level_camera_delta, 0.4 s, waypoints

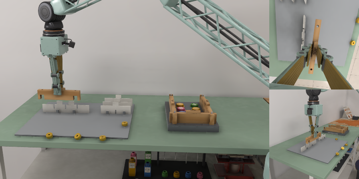R -342 388 1286, 0 100 1, -10 1 -99, 17. Base. Camera 530, 0 29 96, 100 0 0

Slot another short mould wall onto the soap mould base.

R587476518499545500490 B500500500
